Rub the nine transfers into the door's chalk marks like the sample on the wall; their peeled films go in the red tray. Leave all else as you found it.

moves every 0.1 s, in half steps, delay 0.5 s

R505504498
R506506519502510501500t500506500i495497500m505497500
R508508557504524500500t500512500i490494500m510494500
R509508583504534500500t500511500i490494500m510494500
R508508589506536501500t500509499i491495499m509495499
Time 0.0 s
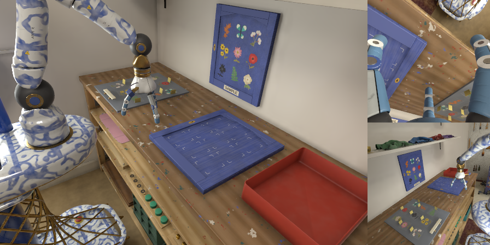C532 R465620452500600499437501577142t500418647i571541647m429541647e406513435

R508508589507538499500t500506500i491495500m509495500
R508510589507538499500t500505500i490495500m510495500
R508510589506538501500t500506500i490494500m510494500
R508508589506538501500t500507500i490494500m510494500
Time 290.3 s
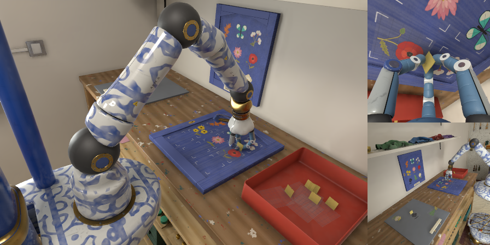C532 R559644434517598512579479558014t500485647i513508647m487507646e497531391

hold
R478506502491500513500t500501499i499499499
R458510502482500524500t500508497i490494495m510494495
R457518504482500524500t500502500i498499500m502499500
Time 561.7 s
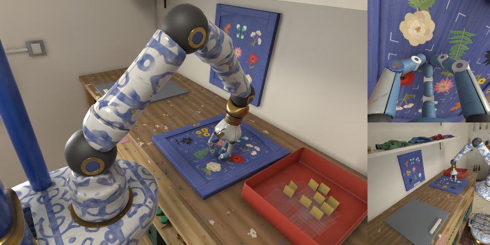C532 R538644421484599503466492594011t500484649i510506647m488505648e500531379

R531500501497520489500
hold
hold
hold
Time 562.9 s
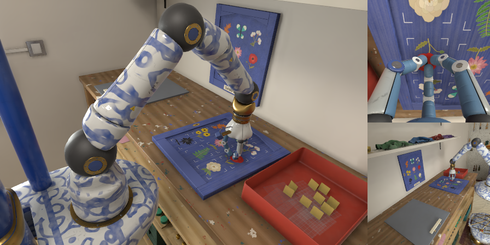C532 R549645420500600500494500600008t500488647i510506647m490505647e499531384

R500508500
R499506502i499500500
R503506515
R505506528
R502506530m500501500
R491506520
R474506497
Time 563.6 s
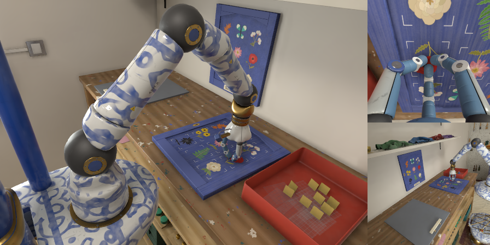C532 R549646420500600500494500600007t500488646i510506647m490506647e499532384

R462506477i501500500
R467506464m499501500
R487506465t500499501
R515506490
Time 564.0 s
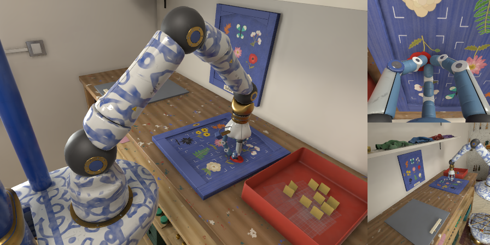C532 R550646424500600500494500600006t500488646i509506646m490505646e499533386

R537504516i501500501m499500501
R548506524
R545506518t500498501m500499500
R517506493
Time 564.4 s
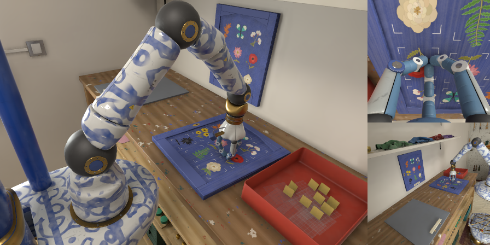C532 R544646420500600500494500600006t500490646i509506646m490506646e496529383

R488506473t500498501
R463506459t500497501
R459506462
R488506475
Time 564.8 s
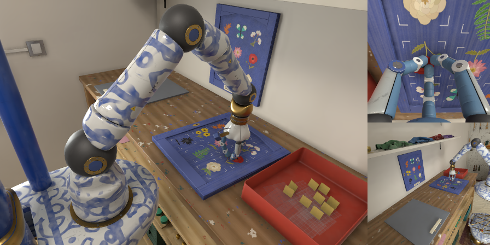C532 R551646422500600500494500600007t500489646i510505647m490506647e501534385

R521506491
R543506510
R548504524t500497501i501501500
R537492525
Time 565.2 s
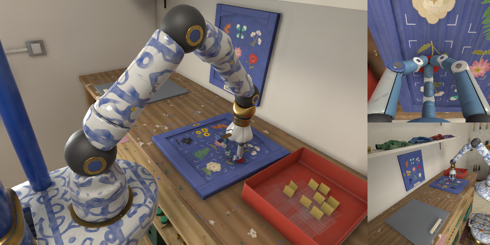C532 R548646417500600500494500600005t500490646i509506646m490505646e498530382

R517478514t500498501
R479478493t500501500i499500500
R444488474i499500500
R422498464t500502499
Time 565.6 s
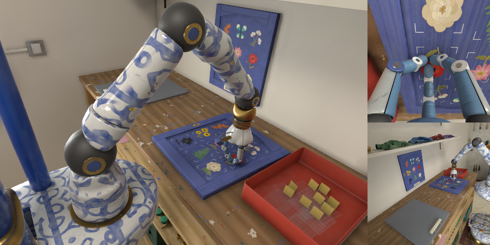C532 R552646416499600500494500600007t500488647i510505647m490505646e501533382

R416500461
R416502461
R423504462
R450504475
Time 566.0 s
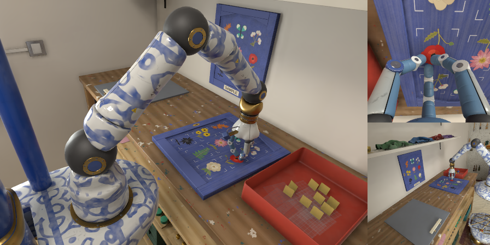C532 R550642416500600500494500600008t500487647i510506647m490505646e498530381

hold
hold
hold
R489512496
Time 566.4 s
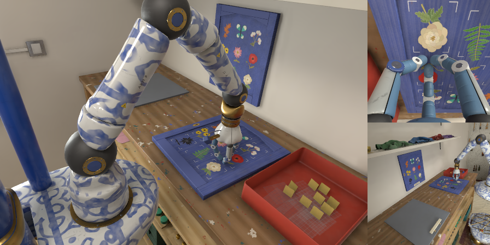C532 R533642408500600501494499600007t500488646i510506647m490505646e487521376

R480520491
R485522494
R495518497
R500516500
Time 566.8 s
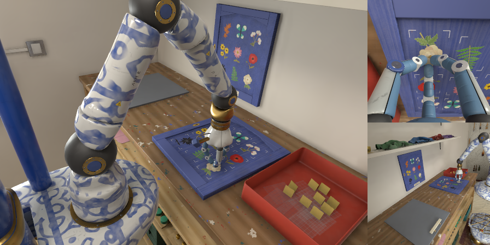C532 R531642407500600500494500600007t500488646i510506647m490505646e486521375

R500514500
R500516500
R500518500t500500501
R500520500t500501500i497498499m503499499
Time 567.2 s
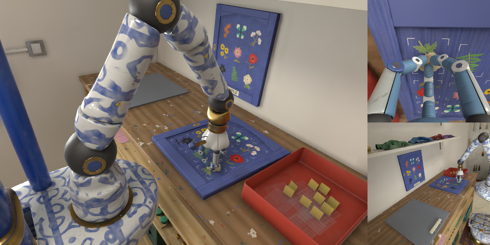C532 R528645406500600500494500600007t500488646i510506646m490505646e487521376

Rt500505498i492495496m508496496
R499520502t500508496i489493493m512493493
Rm509494495
Rt500504498i493496496m507496496
R499514502500500500500i492496496m508496496
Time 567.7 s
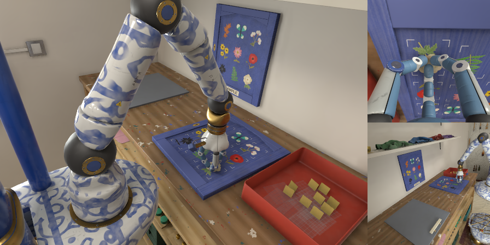C532 R528645406500600500494500600006t500489646i509506646m491506646e487521376

Rt500505498i492495495m508495495
Ri491495495m509495495
R499512502t500506498
R499506502
R498502504
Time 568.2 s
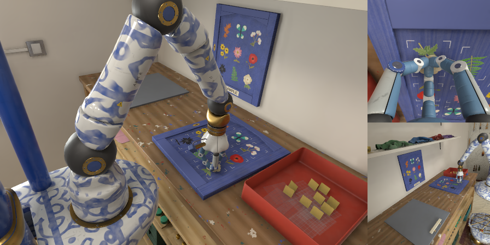C532 R528646406500600500494500600000t500493644i506503644m494503644e487522377

R503502515t500505498i492495495m508495495
R505502528t500496502i504502502m496502502
R503502529
R494502519
R475504500t500498501
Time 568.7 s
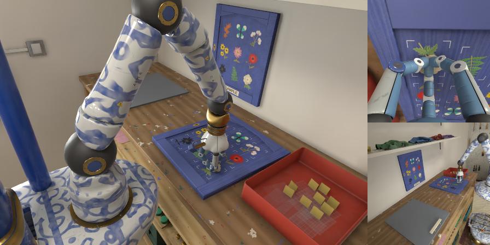C532 R528646406500600500494500600000t500493644i506503644m494503644e487521377

R461504479t500498501
R466504463i501501501
R483504464m500501501
R513504489t500498502
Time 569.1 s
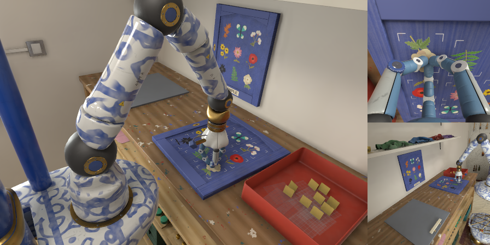C532 R528646411500600500494500600005t500490646i509505646m491505646e487522379

R538504514
R551506523t500498501
R547506519
R518506496m499500500
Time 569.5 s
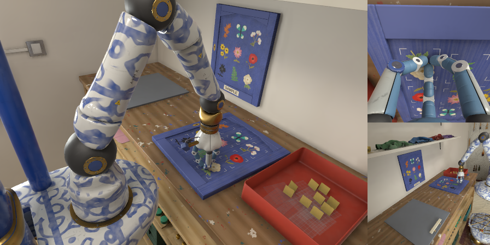C532 R522646405500600500494500600006t500489646i509506646m490506646e483520376

R489506474
R464506462
R458506464
R485506473
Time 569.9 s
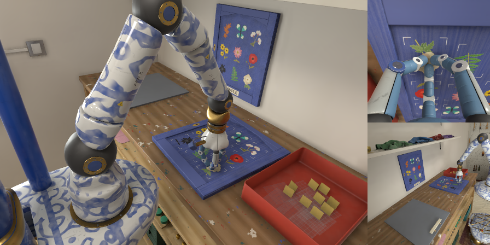C532 R530646408499600500494500600007t500489647i510506647m491506647e488522378

R517506486i501499500
R540506506
R548504521
R539492524
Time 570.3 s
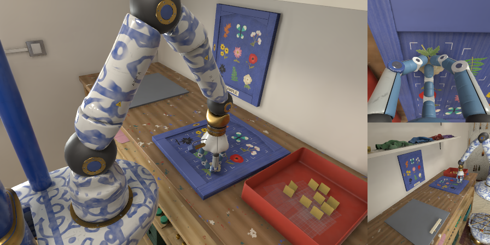C532 R526646403500600500494500600007t500489646i509506647m490506647e485520374

R524482522i500501500
R495480534t500501500
R471486553
R455494569
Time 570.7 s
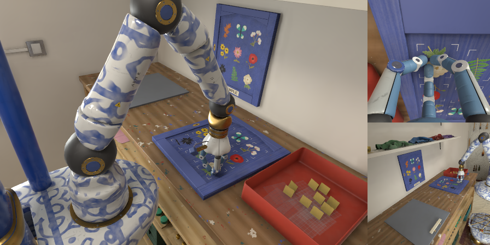C532 R532645404499600500494500600007t500488647i510505646m490506647e488522375

R452500576
R449504577
R452504572
R468504546
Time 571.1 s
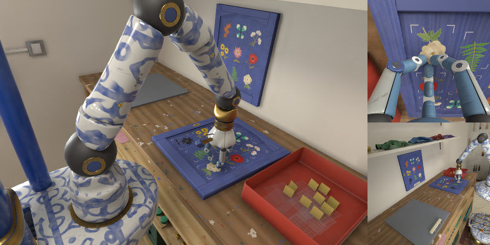C532 R530642412500600500494500600008t500488647i510506646m490506647e487522377

hold
hold
hold
R510502499501514498500
